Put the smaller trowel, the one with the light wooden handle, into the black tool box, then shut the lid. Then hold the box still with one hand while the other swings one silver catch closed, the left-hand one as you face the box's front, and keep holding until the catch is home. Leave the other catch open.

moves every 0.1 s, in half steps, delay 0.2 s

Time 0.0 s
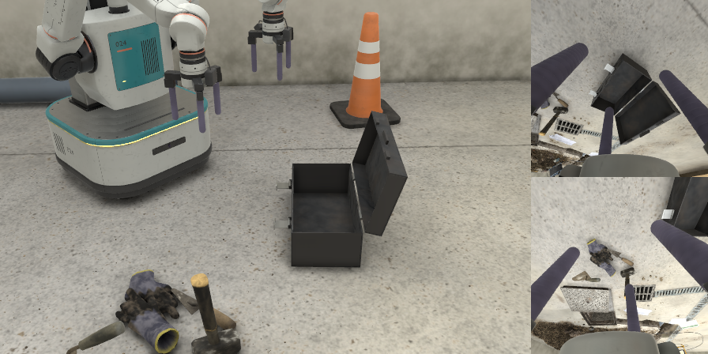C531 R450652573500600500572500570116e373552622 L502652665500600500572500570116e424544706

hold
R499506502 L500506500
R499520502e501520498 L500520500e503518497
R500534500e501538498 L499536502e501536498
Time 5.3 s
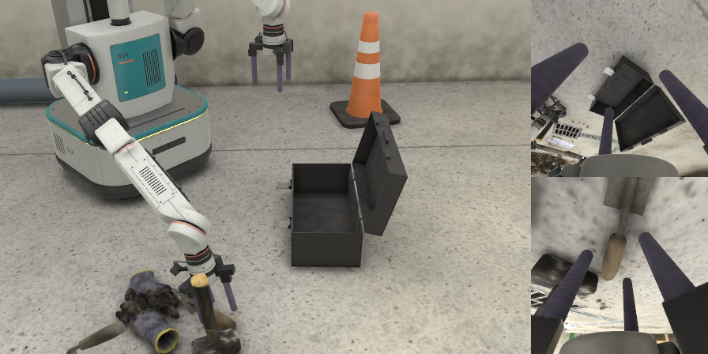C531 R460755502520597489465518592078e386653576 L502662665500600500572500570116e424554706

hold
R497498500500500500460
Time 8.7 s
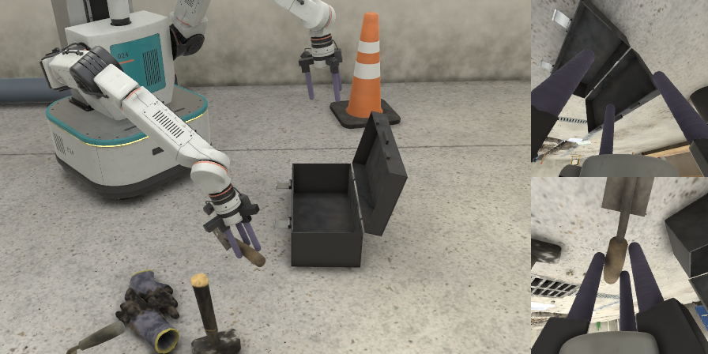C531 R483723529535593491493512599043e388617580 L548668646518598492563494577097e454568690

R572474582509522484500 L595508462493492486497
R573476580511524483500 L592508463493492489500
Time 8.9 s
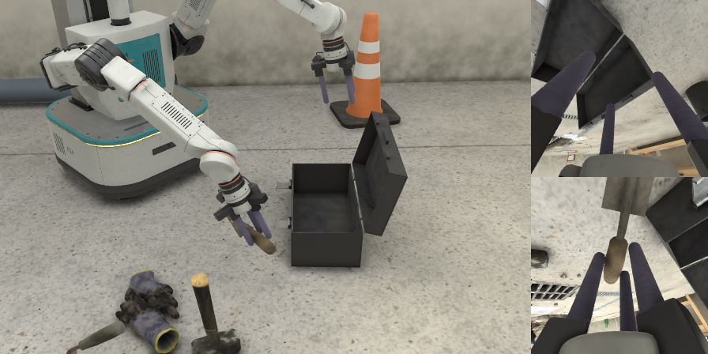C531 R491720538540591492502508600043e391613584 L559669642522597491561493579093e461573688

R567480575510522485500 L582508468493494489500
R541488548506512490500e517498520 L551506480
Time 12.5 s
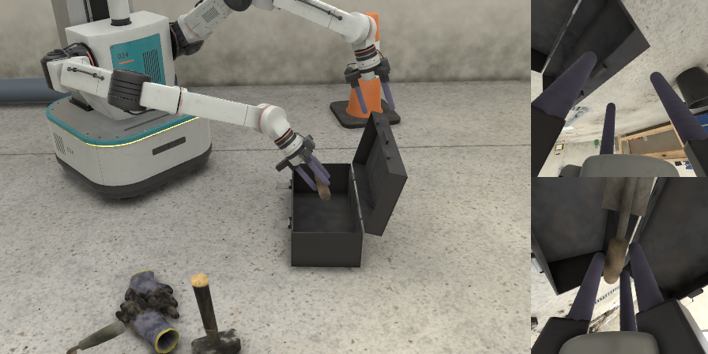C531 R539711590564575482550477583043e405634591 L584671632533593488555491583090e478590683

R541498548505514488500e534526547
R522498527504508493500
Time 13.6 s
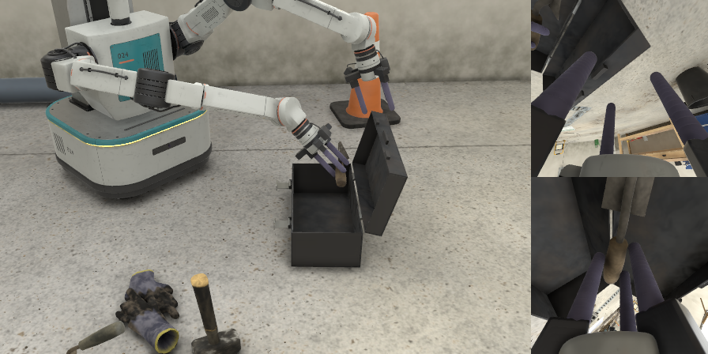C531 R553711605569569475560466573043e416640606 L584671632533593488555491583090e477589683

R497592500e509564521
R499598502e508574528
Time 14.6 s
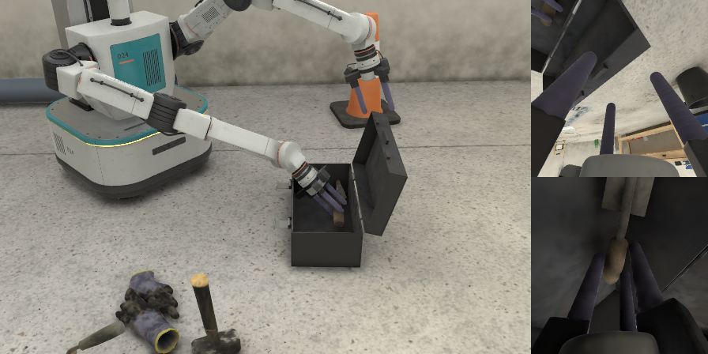C531 R553749606569569476560466573043e419665620 L584671632533593488555491583090e477590683

hold
R499498502500500500524
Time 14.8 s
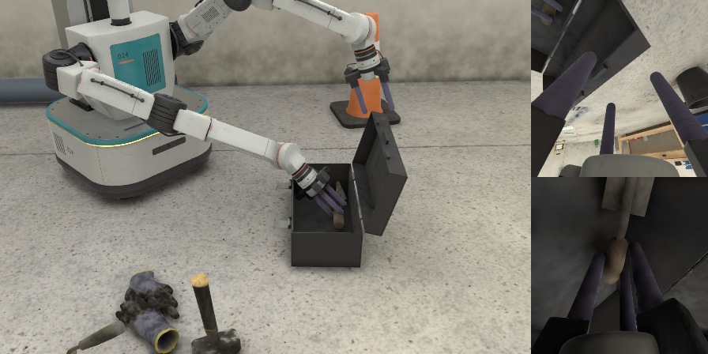C531 R553749605569568475560466573043e419666620 L584671632533593488555491583090e477590683

hold
hold
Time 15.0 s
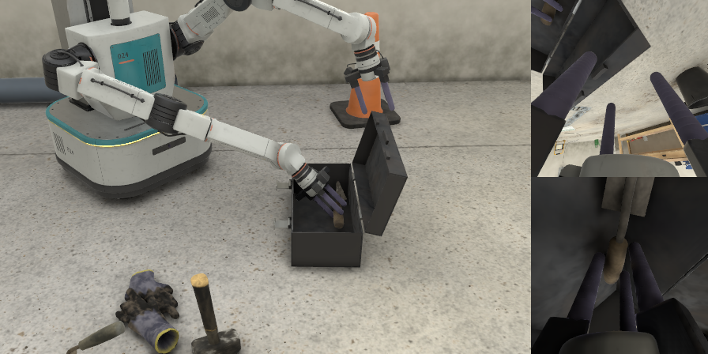C531 R553749605569569475560466573043e419666620 L584671632533593488555491583090e477590683

hold
R500496500
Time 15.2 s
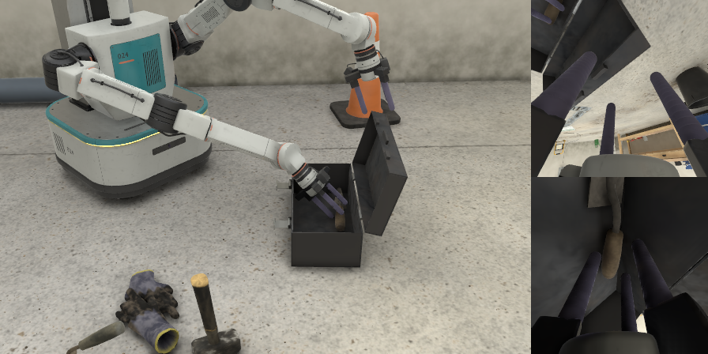C531 R553749605569569475560466573065e419665620 L584671632533593488555491583090e477590683

R500474500
R500446500
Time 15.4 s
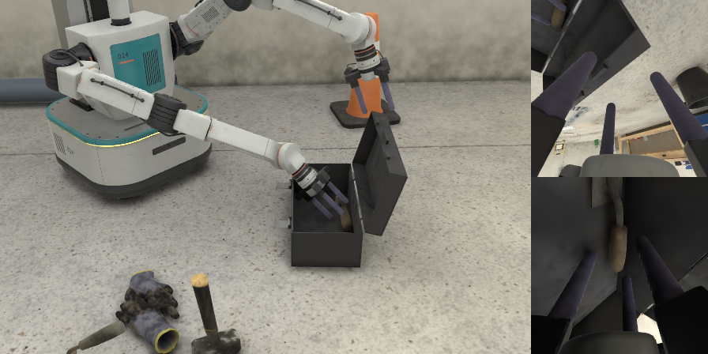C531 R553749605569569475560466573067e419665620 L584671632533593488555491583090e477590683

R498418499e493444455
R497402500e488434453
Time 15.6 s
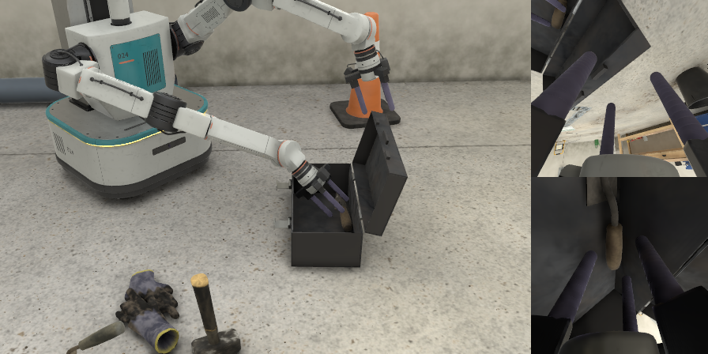C531 R553745605569568475560466573067e419664619 L584671632533594488555491583090e477590683

R498392499e491434461
R497394503
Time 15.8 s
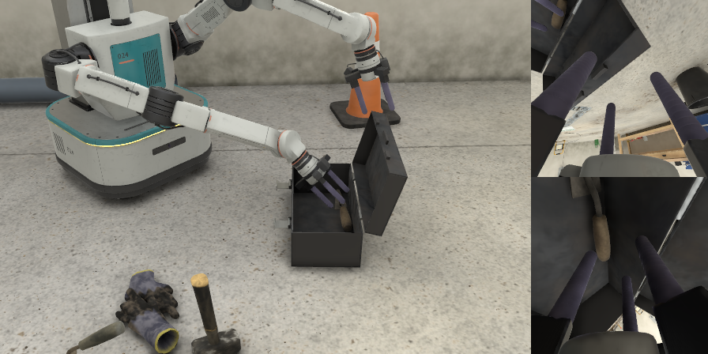C531 R553735605569568475560466573067e419657614 L584671632533594488555491583090e477590683

R481406513500498500500
R462420523501498498500
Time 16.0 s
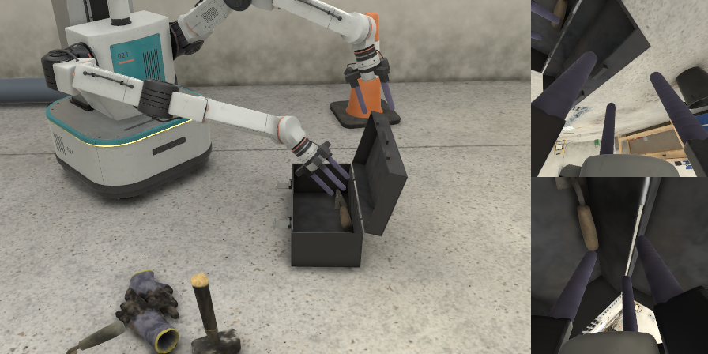C531 R552723605569568475560466573067e417649609 L584671632533593488555491583090e477589683

R446448530504498498500e463446448
R435478537504496498500
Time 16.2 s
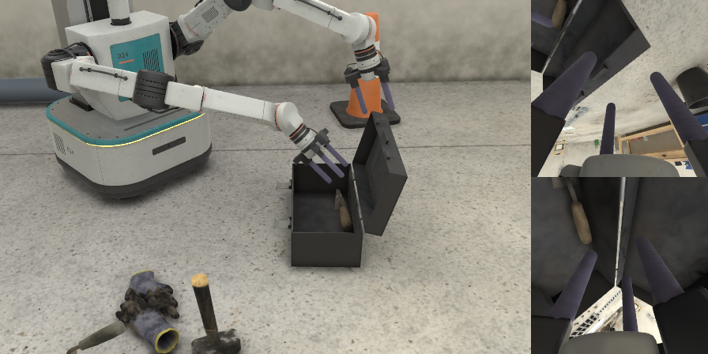C531 R550713607569568476559466573067e416640605 L584671632533594488555491583090e477589683

R428496541503494497500
R420500548503494497500e461476456
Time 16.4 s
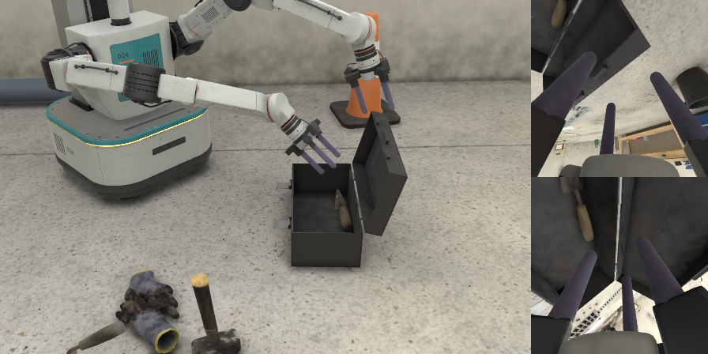C531 R543708611570568478558464573067e411633599 L584671632533594488555491583090e477590683

R412502551504496498500e458482457
R409502552504496498500e457488458
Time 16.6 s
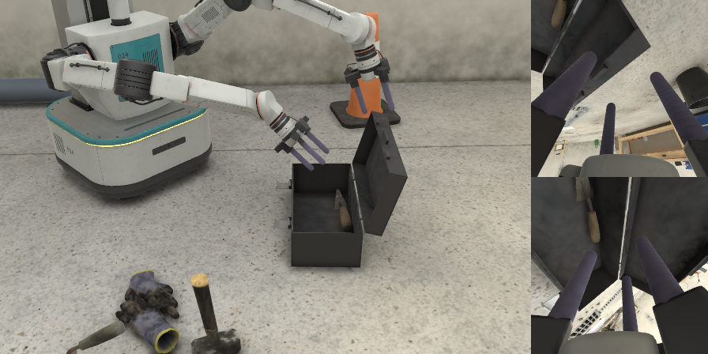C531 R535708616572567480556463574067e407629594 L584671632533593488555491583090e477590683

R406506552505494497500e457498458
R403512546505494497500e456502460
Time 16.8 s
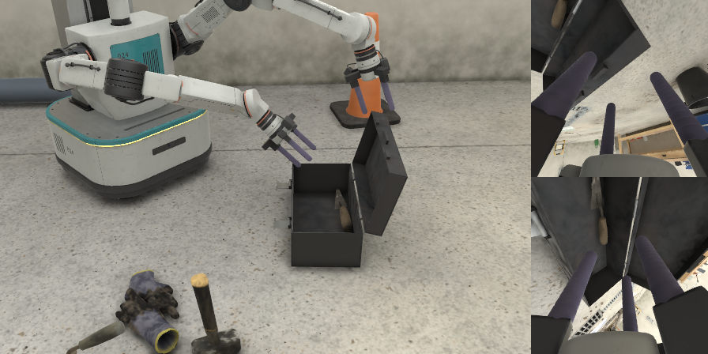C531 R525707621573566482554461575067e402627589 L584671632533593488555491583090e477590683

R401516539504494498500e452514457
R400526528504494498500e450524457
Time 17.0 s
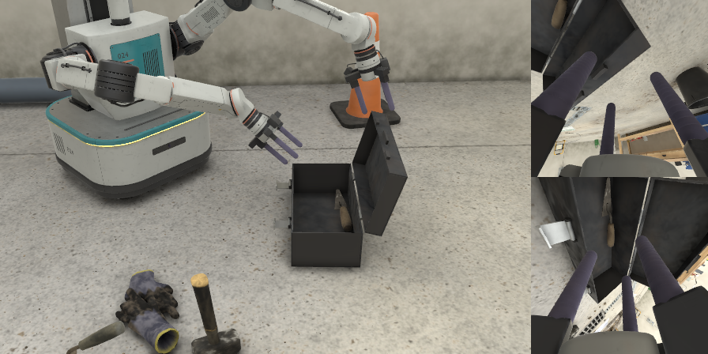C531 R514708627574565485552459575067e397626584 L584671632533593488555491583090e477590683

R402534517504494495500e444530455
R405548501504496495500
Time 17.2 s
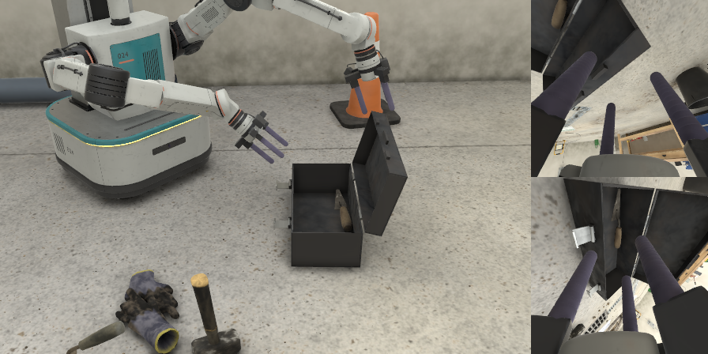C531 R503710631575565487550457576067e391627580 L584671632533593488555491583090e477589683

R411554485504496498500
R419562468504496498500
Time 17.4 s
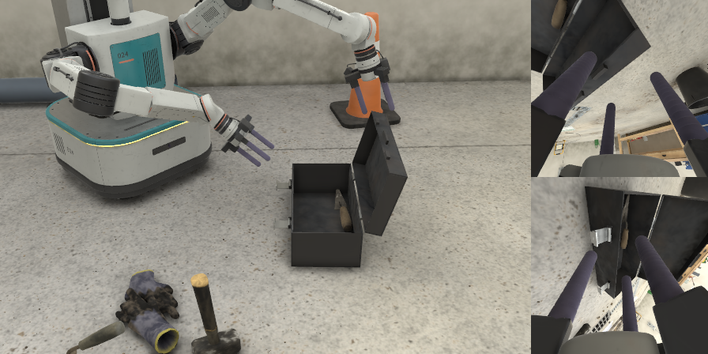C531 R492714632577563490547455576067e385630575 L584671632533593488555491583090e478589683

R428564458503496497500
R432566456501496498500e403572465
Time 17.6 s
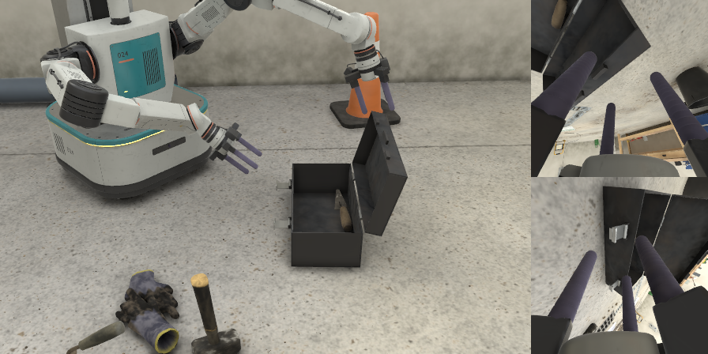C531 R483720630577563492546454576067e378635570 L584671632533593488555491583090e478589683

R440560457501496498500
R455546467
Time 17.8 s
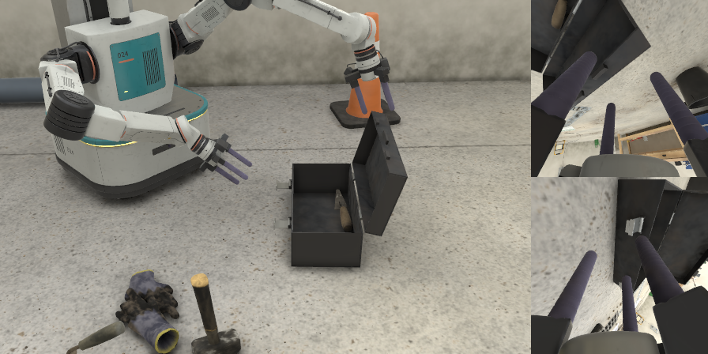C531 R475727625578562494544452576067e368641566 L584671632533593488555491583090e478589683

R473526480e457526492
R486514491500500500500e474522496
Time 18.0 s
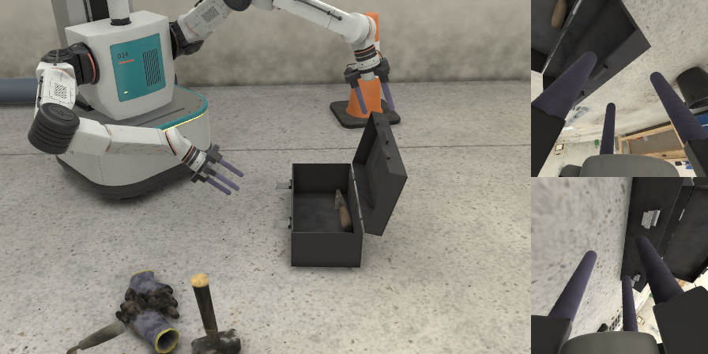C531 R468733620579562495543452576067e358649563 L584671632533593488555491583090e477589683

hold
hold
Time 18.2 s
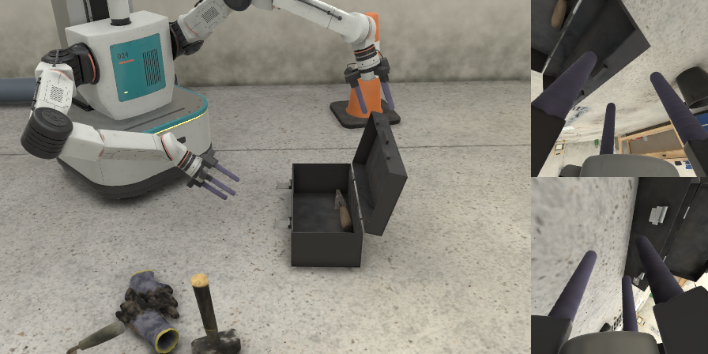C531 R466736618579562495543452576067e353652562 L584671632533593488555491583090e477590683

hold
hold
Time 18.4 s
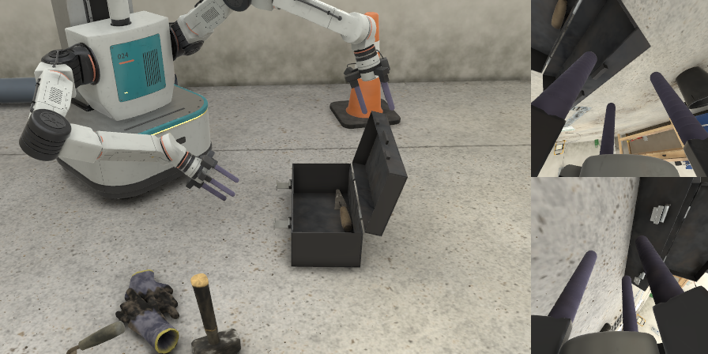C531 R466736618579562495542451576067e352653562 L584671632533593488555491583090e477590683

hold
R501502498
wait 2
R500500500
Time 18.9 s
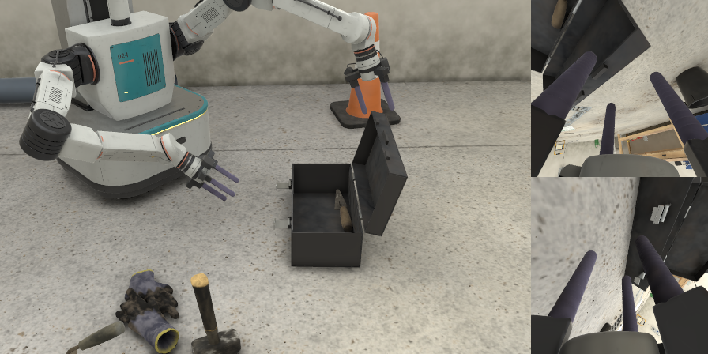C531 R466736618579562495543451576067e352653562 L584671632533593488555491583090e477590683

hold
Le511498512
Le517494523
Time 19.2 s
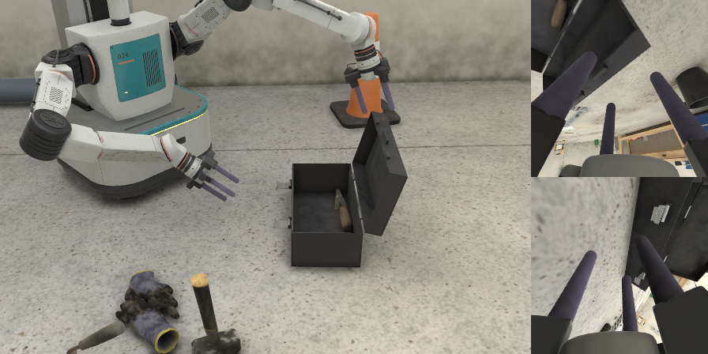C531 R466736618579562495543451576067e352653562 L584671632533593488555491583090e477590683

Le519494527
Le519496527
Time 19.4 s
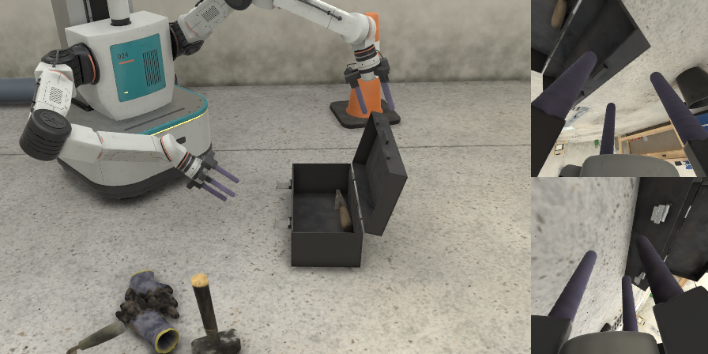C531 R466736618579562495543451576067e352653562 L584671632533593488555491583090e478589684

Le518498525
Le519500524
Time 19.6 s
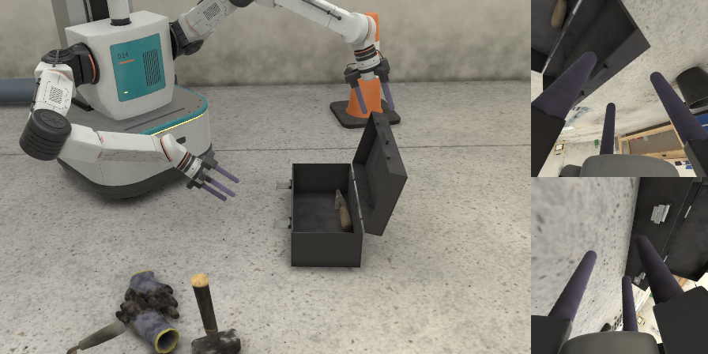C531 R466736618579562495543451576067e352653562 L584671632533593488555491583090e480588687

Le521502525
Le521502525
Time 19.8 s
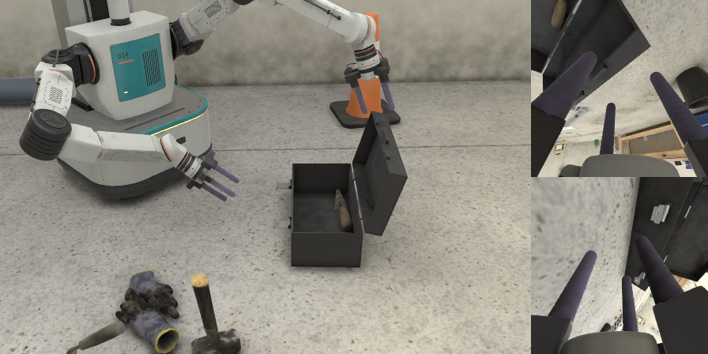C531 R466736618579562495543451576067e352653562 L584671632533593488555491583090e482588690

Le521504525
Le521506525
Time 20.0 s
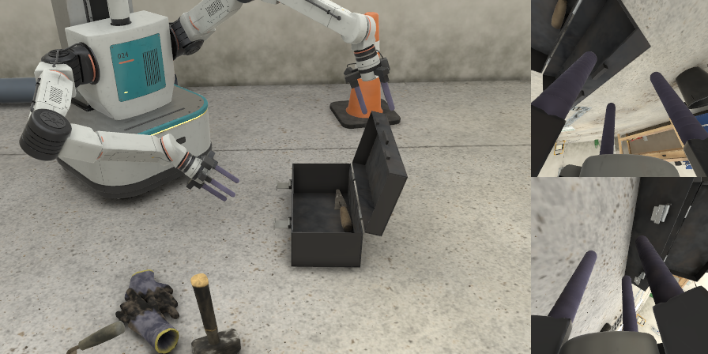C531 R466736618579562495543451576067e352653562 L584671632533593488555491583090e484587693

Le521508525
Le519508524
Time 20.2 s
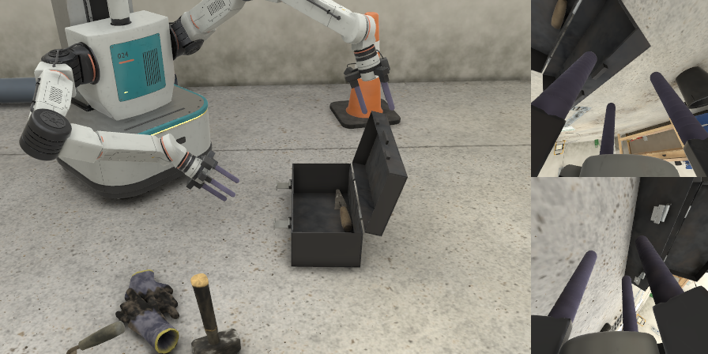C531 R466736618579562495543451576067e352653562 L584671632533593488555491583090e486587696

Le519510524
L506514500
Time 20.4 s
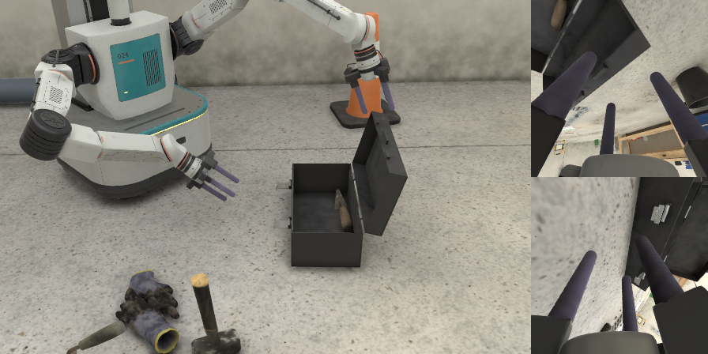C531 R466736618579562495543451576067e352653562 L584671632533593488555491583090e488588699

L514536496
L518554494
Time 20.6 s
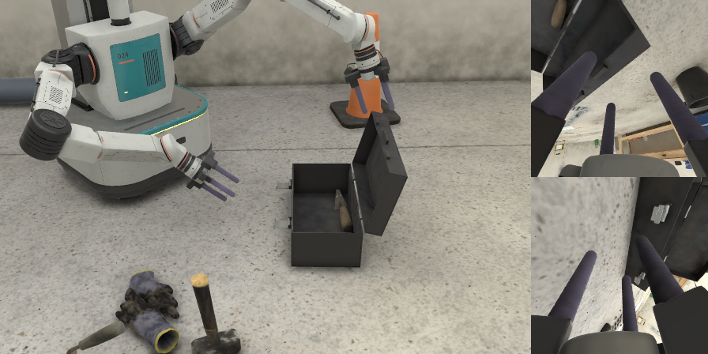C531 R466736618579562495543451576067e352653562 L584671632533593488555491583090e490589702

L519562493
L509554486e516538487
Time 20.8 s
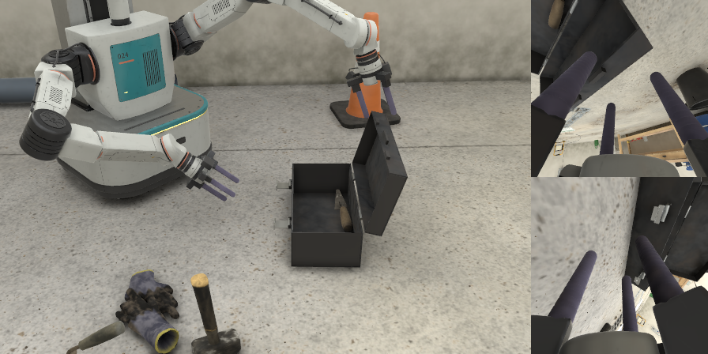C531 R466736618579562495543451576067e352653562 L586676631533594488555491583090e492592701

L487542478
L462518468500500497500
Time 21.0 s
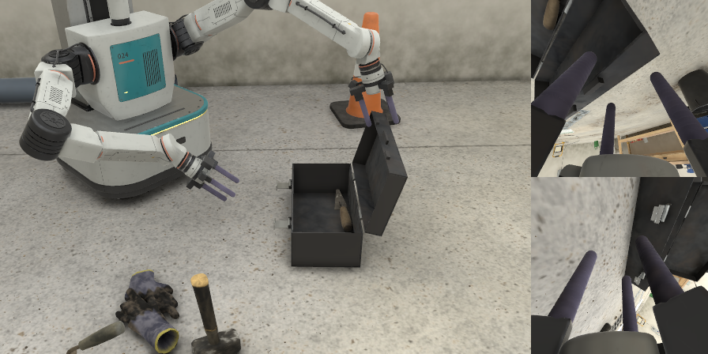C531 R466736618579562495543451576067e352653562 L588683630533594488555491583090e494596699

L440496460
L426490451498500499500
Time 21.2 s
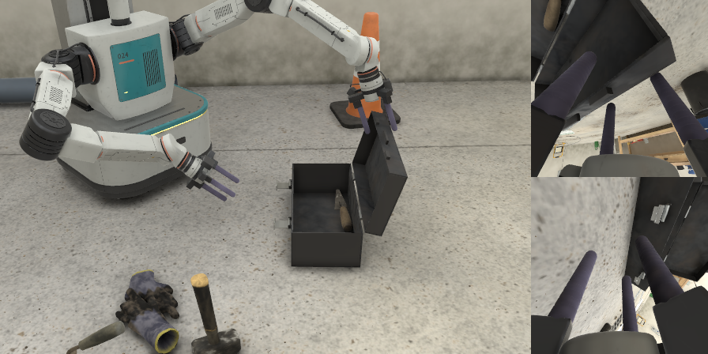C531 R466736618579562495543452576067e352653562 L586687628534593488555491583091e495599698

L425494447497500500497
R500500500 L425494447
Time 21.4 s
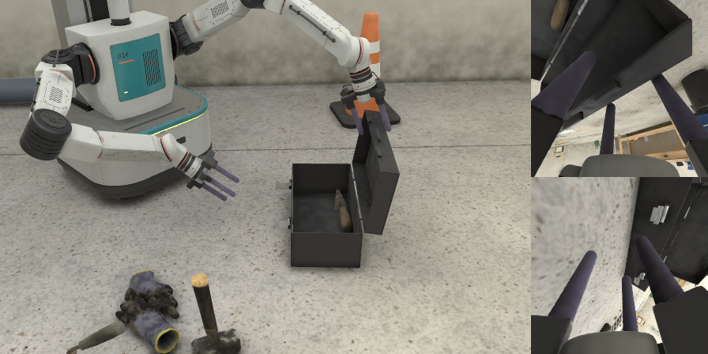C531 R466736618579562495542451576067e352653562 L579685623535593488554490583091e491595695

L426494448500500500500
L426498451500500497500
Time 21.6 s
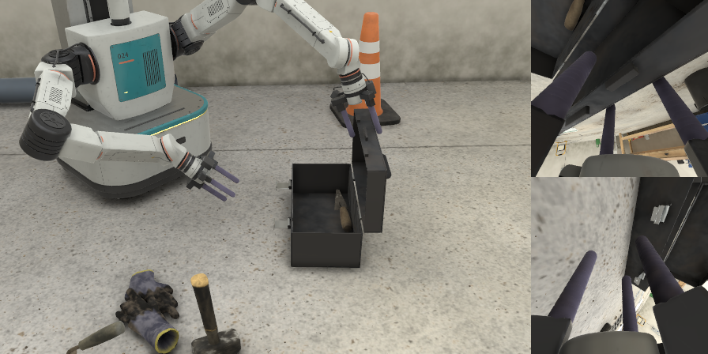C531 R466736618579562495543451576067e352653562 L571684617536593488554490583091e486591692

R500500500 L427504454500500494500
L426512461500500487500e441480461
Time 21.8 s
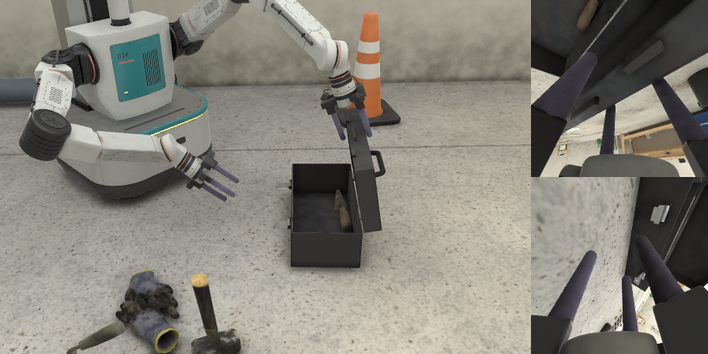C531 R466736618579562495543451576067e352653562 L563683611536592488554489583089e481588688

L422520471502498479504e430480459
L422534484504496474500e424486454
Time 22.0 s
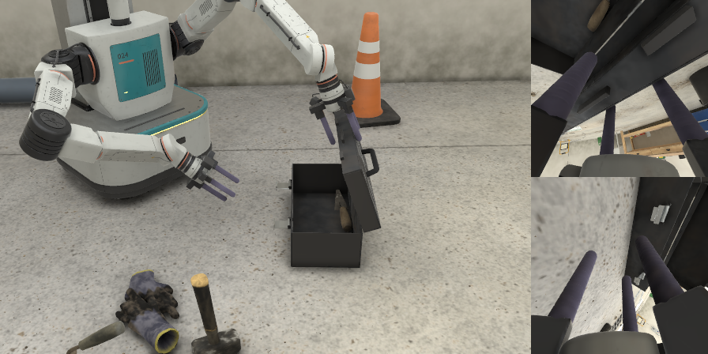C531 R466736618579562495543451576067e352653562 L555684606540591488554487583089e475586684

L426544495504496474500e422496450
L448536500503498481500e452502467
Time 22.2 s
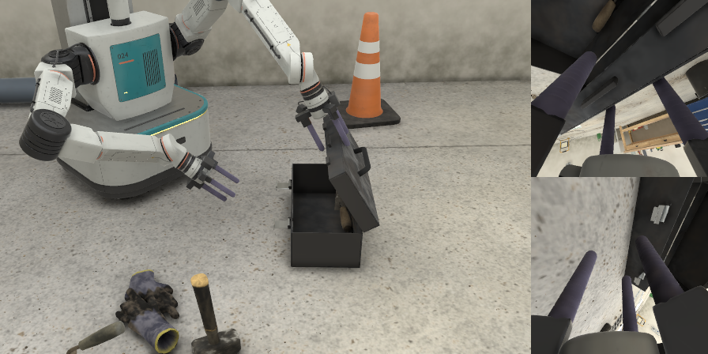C531 R466736618579562495543451576067e352653562 L546687603548587490551481584093e467583680

L479514500e500502497
Le531502516
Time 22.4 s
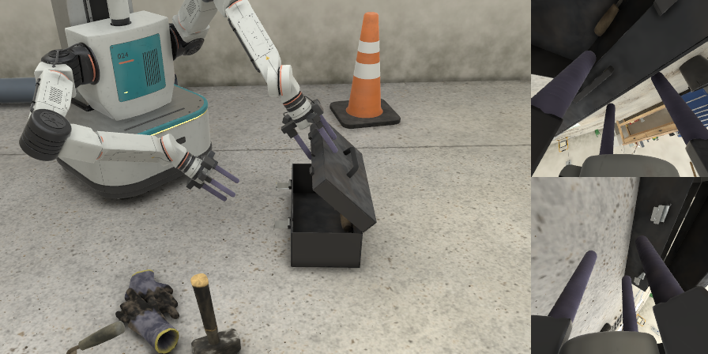C531 R466736618579561495542451576067e352653562 L538692603556582492549475584093e458582674

L502498501e540502521
Le540504521
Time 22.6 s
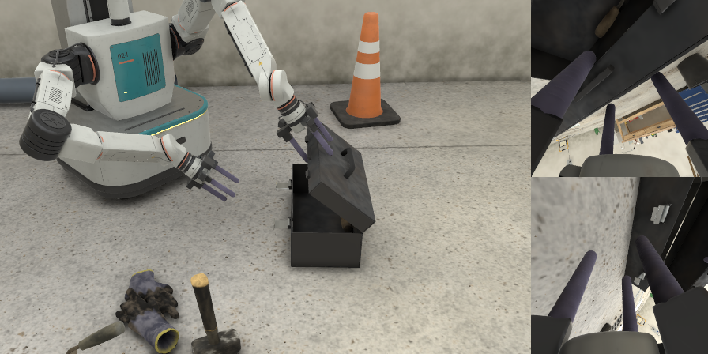C531 R466736618579562495542451576067e352653562 L537693603558581492548474584093e457582674

R500500500 Le539506522
Le539508522
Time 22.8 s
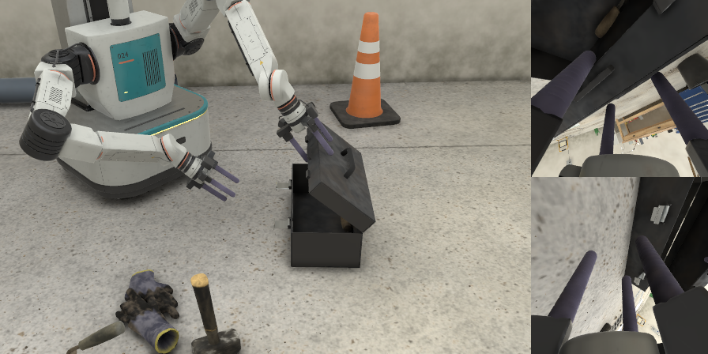C531 R466736618579562495543451576067e352653562 L537693603557581492548475584093e461582676

L499502502501500498505e533510517
L477520502501498490500e499510489
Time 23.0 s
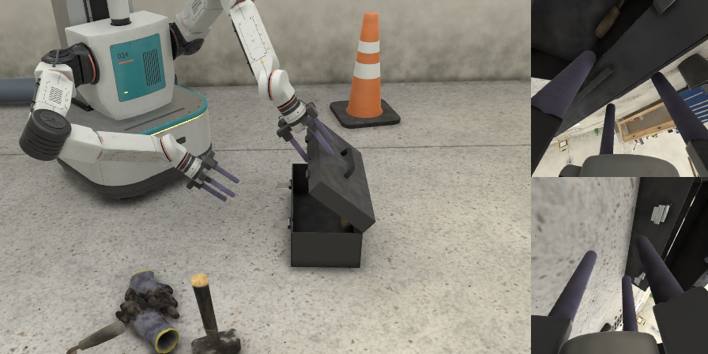C531 R466736618579562495543451576067e352653562 L537693603557582492548475584093e465583679

L452540501503496481510e461512459
L442548501502498479500e435516440
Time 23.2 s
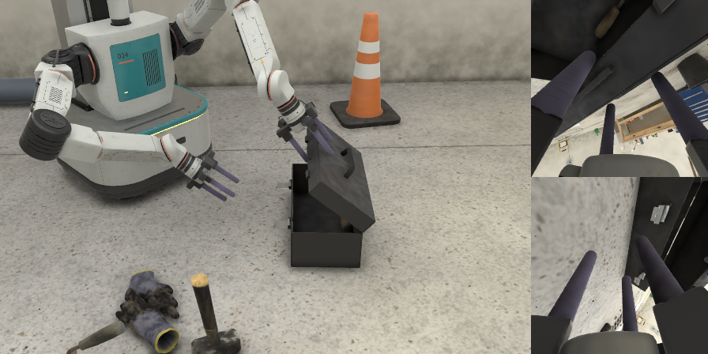C531 R466736618579562495543451576067e352653562 L537694603559581492547473584093e468583681

L449548501501498480500e437522441
L461546503500496484500e464530456
